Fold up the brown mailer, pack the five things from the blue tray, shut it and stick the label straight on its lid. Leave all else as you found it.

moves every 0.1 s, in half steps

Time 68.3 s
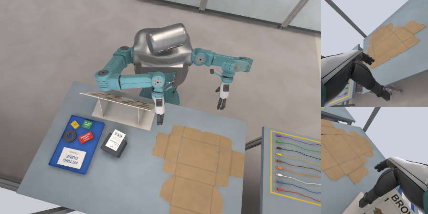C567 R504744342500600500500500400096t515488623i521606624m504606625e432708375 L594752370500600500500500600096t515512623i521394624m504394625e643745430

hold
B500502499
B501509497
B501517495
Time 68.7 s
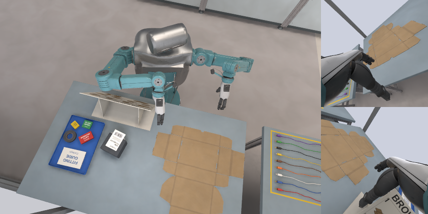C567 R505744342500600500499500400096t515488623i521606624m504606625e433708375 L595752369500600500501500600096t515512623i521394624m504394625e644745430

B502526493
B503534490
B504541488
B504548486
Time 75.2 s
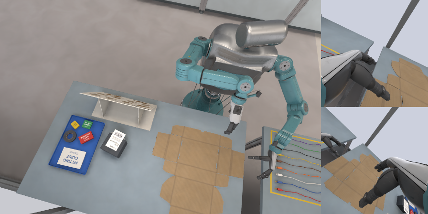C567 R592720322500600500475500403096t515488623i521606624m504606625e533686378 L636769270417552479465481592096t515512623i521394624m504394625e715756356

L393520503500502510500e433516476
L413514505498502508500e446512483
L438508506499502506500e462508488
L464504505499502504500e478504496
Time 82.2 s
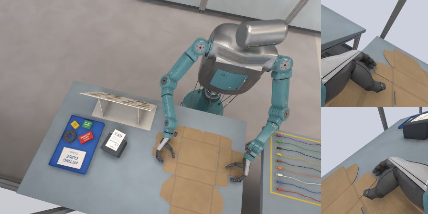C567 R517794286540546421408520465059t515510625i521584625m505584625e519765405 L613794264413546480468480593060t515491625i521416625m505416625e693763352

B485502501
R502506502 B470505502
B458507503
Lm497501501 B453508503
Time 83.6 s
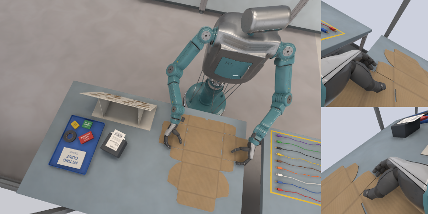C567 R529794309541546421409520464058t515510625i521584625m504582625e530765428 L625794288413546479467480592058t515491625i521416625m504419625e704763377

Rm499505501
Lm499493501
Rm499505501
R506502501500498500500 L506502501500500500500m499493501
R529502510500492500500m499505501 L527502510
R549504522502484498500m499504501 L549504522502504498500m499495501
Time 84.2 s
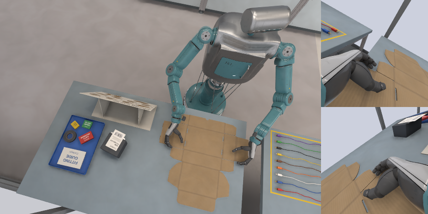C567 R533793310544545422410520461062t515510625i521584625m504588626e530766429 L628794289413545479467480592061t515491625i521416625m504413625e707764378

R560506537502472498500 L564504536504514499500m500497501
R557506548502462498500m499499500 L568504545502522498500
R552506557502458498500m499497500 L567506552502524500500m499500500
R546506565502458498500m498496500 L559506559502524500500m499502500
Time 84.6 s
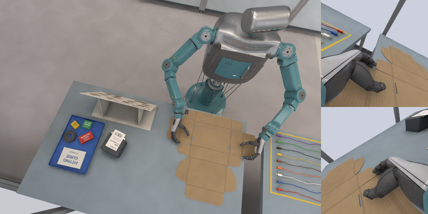C567 R544793321562546436423520439062t515509625i521584625m504589626e522763437 L642794299411546492481480596062t515491625i521416625m505411626e724759381

R542506574502456498500m498495500e439444541 L554504564502524498500m499503499e580446516
R537506579502456498500e437430536 L549504569502522498500m498503499e572444517
R530506584502458498500m499496499 L542502574502522500500m499503499
R524504582502462498500m499496499 L534502572502520500500m499503500
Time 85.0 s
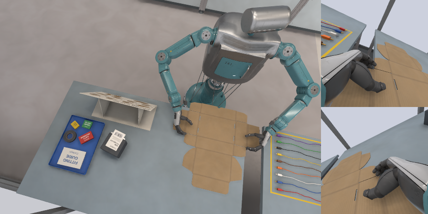C567 R552794338578546457444519419060t515509625i521584625m504585625e511751445 L652794314411546506496480598061t515491625i521416625m503414625e739749385

R516504571504470499500 L525498558502516500500
R509504555504478499500 L517500546502512500500m501501500
R508504540502484498500 L512500533502510500500
L505500517
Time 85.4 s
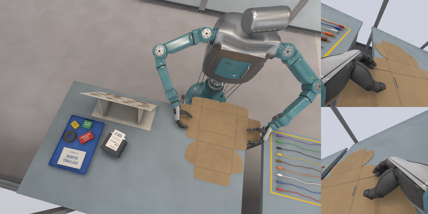C567 R554794348583546469456520412059t515509625i521584625m504583625e505740448 L655794323412546513503479598060t515491625i521416625m504415625e746744390

R506502509m500500501 L499498506500502500500
hold
Rm500501501
hold
R500490512i500499500m500499500 L503494486
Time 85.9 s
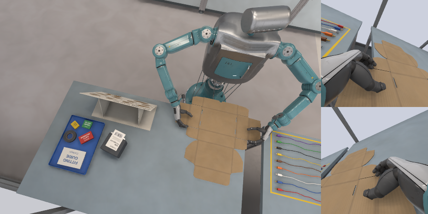C567 R554794349583546469457520412059t515509625i521584625m504583625e505740449 L655794324412546513504479598060t515491625i521416625m504415625e746744390

R491464533t500505500i500497500m500498500 L508476459502502502500t500495500i500504500m500502500
R492452539t500510499i500493500m500496499 L509468447501504504500t500499500i500502500
R510470529498502502500t501516498i500490499m500494499 L503480458501502506500t500497500i500502500
R528488514494502501500t500498500i500501500m500501500 L499496467501498504500t500491499i500507500m500504500
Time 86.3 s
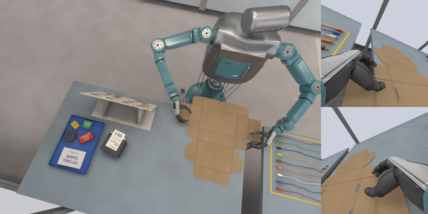C567 R553787355583546469456520412044t516519624i521577625m504579625e502734455 L656789315411543515506479598056t515489625i521418625m504417625e742747388

R533494509494502501500 L498502471501494504500t500499500i500501500m500501500
R531496508494502501500e507530514 L495500473t500502500i500498500
R529496508494502501500 L495500474499496504500
R529496506494502501500 L495500473499496504500
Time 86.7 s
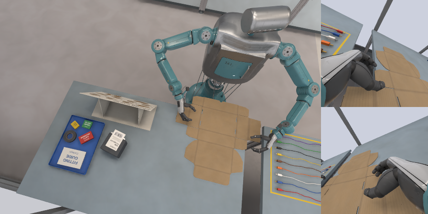C567 R560786357582545465455515412054t515513624i521582625m504582625e503741458 L655789309410541512504478598054t515487625i521418625m504418625e739749386

R533496509494504501500 L496502471501494504500
R559500510489506502500 L492502451503492507500
R590506510483508503500e554600517 L488504428502490511500
R608508510479510504500e580622518 L487504414502488511500
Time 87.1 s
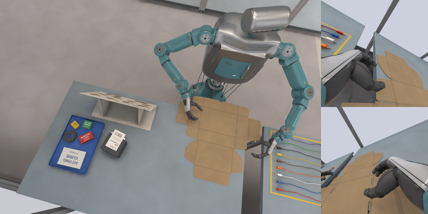C567 R570786358580544460452510413054t515512624i521582625m504582625e510755462 L654789301408537509500477597055t515488624i521418625m504418625e730754381

R616508510477512503500e606628522 L485504411502488511500
R620510510477512503500e628624522 L488502436502490509500
R623510509477512503500e642608523 L493502472501494504500
R622512502483510505500
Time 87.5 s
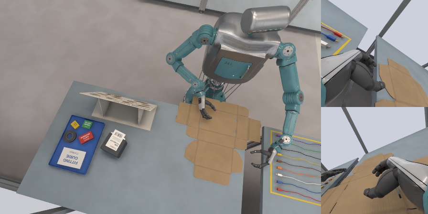C567 R597788360575537445444493418054t515512624i521582625m504582625e535781467 L651790285405530503495475597055t515488624i521418625m504418625e717756375

R618516491489506504500
R608520481 L500500498
R596520479e589524475
R566514485e550510475
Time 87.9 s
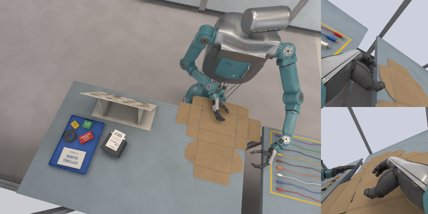C567 R620791357573536441441488420054t515512624i521582625m504582625e560790465 L652790285405530502495476597055t515488624i521418625m504418625e717756375

R528506493e517502487
Re501500496
R500498500
hold
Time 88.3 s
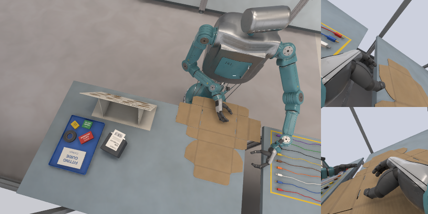C567 R624792356573536442441488420054t515512624i521582625m504582625e563791463 L651790285405530502495476597055t515488624i521418625m504418625e717756375

R502508498500490500500 L498504502
R503524495500474500500 L491508504500502500500
R501528494489472502500 L489508504
R498518498474482507500
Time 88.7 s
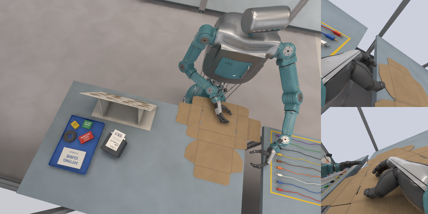C567 R625795355580535451453485413054t515512624i521582625m504582625e556789459 L650791285405530503496476597055t515488624i521418625m504418625e716756375

R503508505461490510500
R505504507454496513500 L502500500
R502508509457500512500t497499500
R502510509461500510500
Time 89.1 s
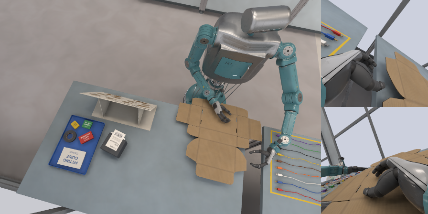C567 R625795357580526445459456420054t518513624i521582625m504582625e571791468 L650791286405530503496476597055t515488624i521418625m504418625e716756375

R501508506472502509500t496498500 L481500504500504500500
Rt495497500 L449500510500510500500
Rt494496500 L420500514500516500500
Rt493495500 L404500519500520500500
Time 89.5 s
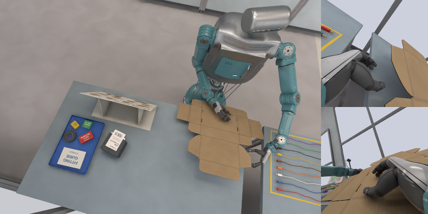C567 R625796357579521442461445426052t518514624i521582625m504582625e581791471 L643791287405530508500476597055t515488624i521418625m504418625e710757373

L404500519500522500500
Rt492495499 L415500517500520500500e435486481
R498506498506500499500t491495499 L443500511500512500500
R499506496517500497500t491494499 L474500505
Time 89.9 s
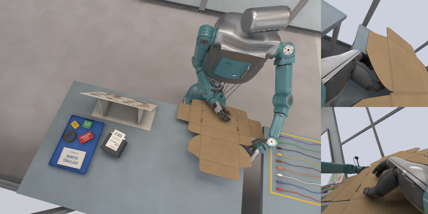C567 R626796357579521443460447425053t518514624i521582625m504582625e580791471 L624791292407530522515476596055t515488624i521418625m504418625e697755370

R497508493526500495500t491494499 L496494507499500506500
R497508493532502492500 L503484515499498516500
R495510493536502493500t491494499 L503474523499496524500
R495514493538500493500t493495500 L503466533498496530500
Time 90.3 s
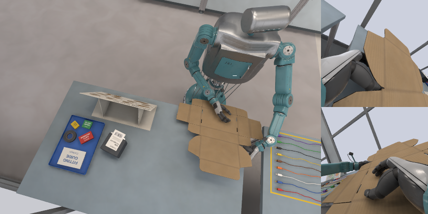C567 R626795356581528448458466416056t513510624i521582625m506581624e564791465 L623787295404521521516478596054t515487625i521418625m504418625e701759373

R494518491536500493500 L505460546495502525500
R496520491534502495500t498499500m497503502 L504456558489510514500t501503500
R495522493527502497500t503501500i500499500 L506460569483514503500t502505500
Rt505507501i500496500m497503502 L509468575480514496500
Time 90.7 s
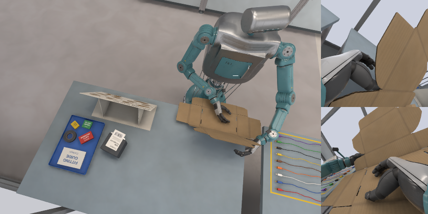C567 R625795356582534454456484411057t510507624i521582625m507578624e552788457 L625778306404512525524488596052t513485624i521418625m504418625e712764379

Rt506511500i500494499m497501501 L515480577482512490500t503506500e574490527
Rt503511500i500495500 L519494577483506484500e578480526
Rt500507500i500499500m497502501 L518514573483502482500t502506499e570480529
Rt498502500i500502501 L515536566483500482500e554488527
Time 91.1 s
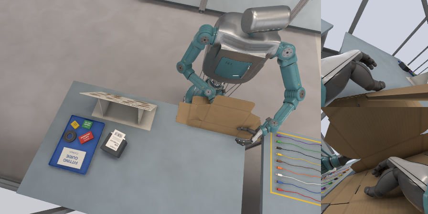C567 R625797356582535455457486411045t517517624i521576625m506578624e552787456 L628777320407524528528497596054t516488624i521418625m504418625e728761385

Rt498498500i500503500m498503501 L511548545481498484500e532498523
Rt498497500 L505554524480498486500t499503500
Rt498496500i500502500 L499528504491498494500t498501500
L497490493505502503500t494501501
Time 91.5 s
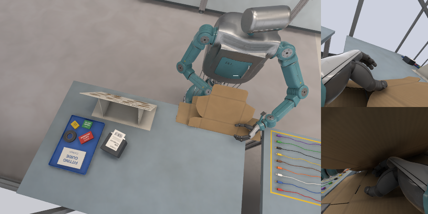C567 R625797356582535455457486411046t517517624i521579625m506578624e552787456 L630786328410536522526506596056t522489624i521418625m504418625e732761389

Rt498496500 L493462474516504511500t491502500
Ri500501500m498504501 L488448449521504519500t493503500
L483460431522502521500t496502500
L480482420520498520500t498501500
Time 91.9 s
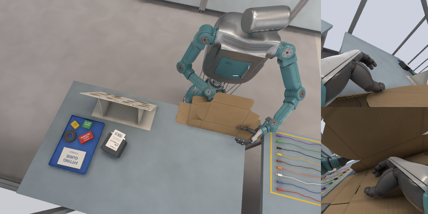C567 R625796356582535455457486411048t517516624i521581625m506578624e552787456 L628777319407522529529496596057t513490624i521418625m504418625e725762384

L480508416519492516500t499500500
Rt498496500 L482524417520486512500t500499500
L486534428518482510500t501498500
L488540440517482506500t502498500
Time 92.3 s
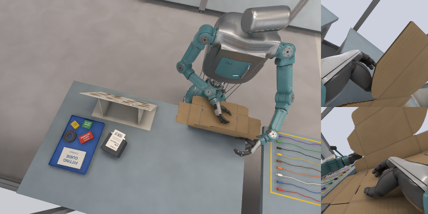C567 R625796356582535455457486411049t517515624i521581625m506578624e552787456 L624780303403508524522485596057t513490624i521418625m504418625e708764378

L492532462512486502500t502498500
L498514481506492501500t502499500
hold
hold
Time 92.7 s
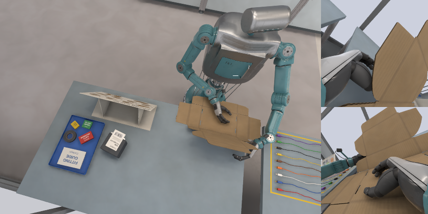C567 R625796356582535455457486411049t517515624i521581625m506578624e552787456 L623783298402506518517480597055t515488624i521418625m504418625e702764377

hold
hold
L500502498
L499502496
L499502496
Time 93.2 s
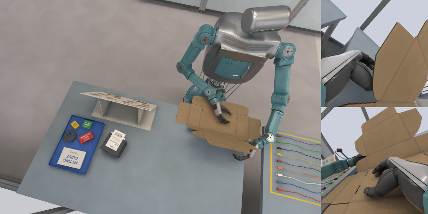C567 R625796356582535455457486411049t517515624i521581625m506578624e552787456 L623784297402506518516480597055t515488624i521418625m504418625e702764377

hold
hold
R498508500504500503500 L506500499
R494484501502492509500 L536498495500492500500e537500508
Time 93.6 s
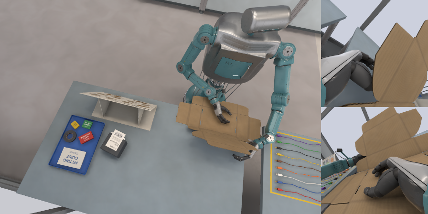C567 R625796356582535455457486411049t517515624i521581625m506578624e551787456 L623784297402506518516480597055t515488624i521418625m504418625e702764377

R489460502499482516500 L571496492498484500500
R485460501493470525500i500501500 L598496491496480497500
R480482498491462533500 L607494493496478497500
R475494493490460537500 L608498500495482495500
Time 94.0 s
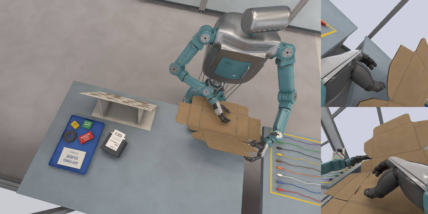C567 R623791356583545467474479406054t515512624i521581625m504582625e534776443 L639783295400508506504481598055t515488624i521418625m504418625e718765383

R473496492490460537500 L600504510492490488500
R475496493488460536500 L567514530486504479500
R477496493488458536500 L533522548484520470500e547480518
R477498493490458537500 L513528556483528464500
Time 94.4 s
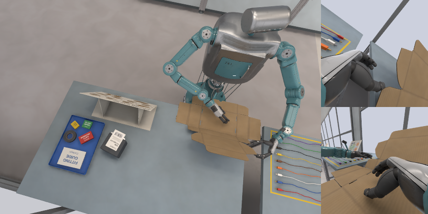C567 R617791356573567487514467406054t515512624i521582625m504582625e521755427 L657786301403523504502490600055t515488624i521418625m504418625e730763389

R477498493490460537500 L509530557483530464500
R477496493490460539500 L496530560484528466500
R479496494488460538500 L482526558486524471500
R479496494488460538500 L456520546489516482500
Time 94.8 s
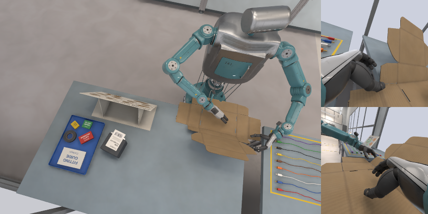C567 R612791355554584499548468418054t515512624i521582625m504582625e521727412 L656793314414547518520499598055t515488624i521418625m504418625e737758391

R480498496490460539500 L437512530
R480498496490460539500 L452504515
R480498496490460539500 L483500505
R480498498490460539500
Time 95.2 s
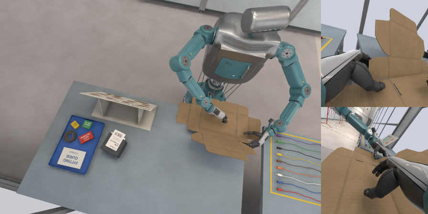C567 R606791354529596504577480439054t515512624i521582625m504582625e533704402 L647794318416550520523500597055t515488624i521418625m504418625e735759389

R482500498490460537500
R482506498491462535500e561454480
R484514497492468531500e542478486
R490532498494480519500e518514489
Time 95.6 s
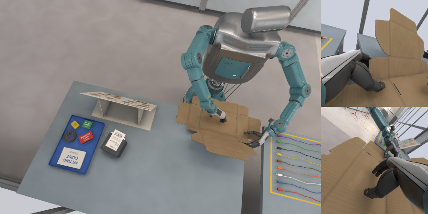C567 R601792353503600501593498463054t515512624i521582625m504582625e545694398 L648795318416550520523500597055t515488624i521418625m504418625e735758390

R498546502e502536488 L501500504500500498500
R500534502500498502500 L503492527499496494500
R500522502 L506484552498490489500
L501484553500490490500i500501500
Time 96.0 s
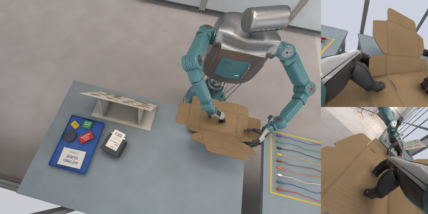C567 R601796353500600500594500467054t515511624i521581625m504581625e545697396 L648793324417554516520500598055t515488624i521417625m504418625e741752390

L490484541499492494500
Ri500502501m500502501 L484484529499494494500
L484484527499494494500
Ri499503501 L485486525499492494500i500502500
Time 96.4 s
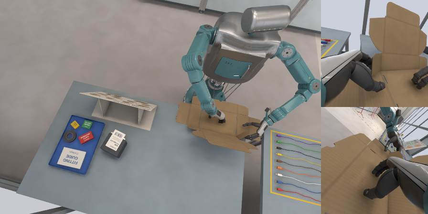C567 R601796353500600500594500467054t516511624i521580625m504580625e545697396 L646790332419558512515500599056t515488624i521417625m504418625e745751393

Rm500503501 L474486527500490492500i500503500e487548526
L448484534499482485500e459574522
Rt499502501i499504500 L426488532499472484500e422592511
Rm500504501 L413498515499460485500i501503500e387598503
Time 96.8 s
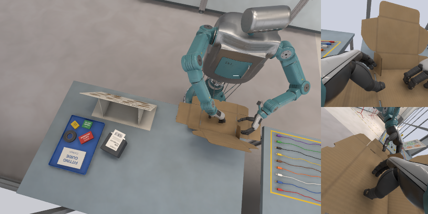C567 R601796353500600500594499467054t515511624i521580625m504581625e545698396 L636787338424565501502500600055t515488624i521418625m504418625e737765398

R498522502 L413510498501458486500
Ri500504500 L423518486502460488500
L454516485502474492500
Rt499501500i500504500 L505502497500502500500i500499500
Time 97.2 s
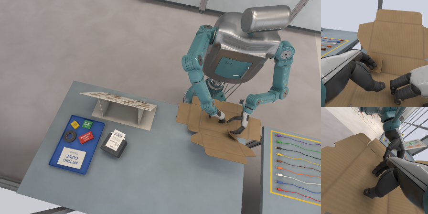C567 R601796353500600500594500467054t515512625i521581625m504582625e546697396 L622789336431571482475500597054t515488624i522420625m504418625e713778397

L552490506499528506500
L583486505500542510500i500498500
Rm499503501 L587490493501544515500e635404499
Ri500504501 L580502480501536515500
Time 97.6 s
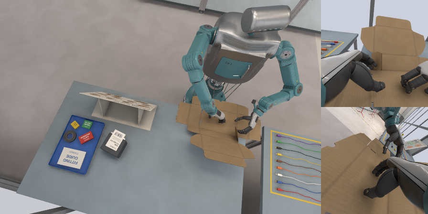C567 R601796353499600500594500467054t515512625i521581625m504582625e546697396 L636787338425566500500500600055t515488624i522419625m504418625e735766398

L563508470502524513500
Rt499500499 L533506478500510508500
Ri500505500 L510502490
Rt498500499
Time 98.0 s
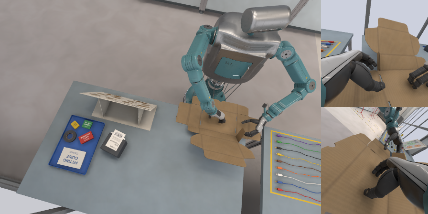C567 R601796353500600500594499467054t515512624i521581626m504582625e545697397 L644787335421561508510500599055t515488624i522419625m504418625e744756397

hold
R500520502t498500500 L503502496
R507508497 L532492494
R516490493503500505500e521486496 L571484494502500502500
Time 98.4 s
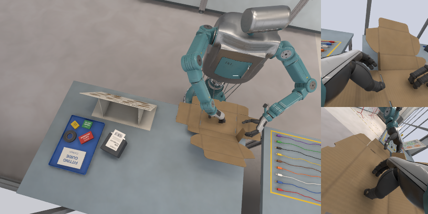C567 R601796353500600500594500467055t514512624i521582625m504582625e545697396 L647787334421561508510500600055t515488624i522419625m504418625e746754398

R529486488503502507500t499500501e533484488 L580488518501500515500
R538490483501502506500t501500501i500499500m501500500e542492486 L567502550500496529500
R538500483501500506500i500497500m501498499e542502484 L551512572501496535500
R525510489i500496500e525510489 L534516572501496535500
